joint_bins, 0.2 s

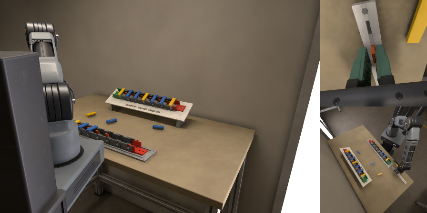R joints -35 50 86 0 44 -34, 489 301 40, 0 1 -100, -93 36 0, 12. Torso joints 566. Base. Camera -518 -398 489, 94 13 -33, 15 -99 3

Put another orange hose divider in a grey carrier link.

128 128 128 128 128 128 0 128 128 128 128
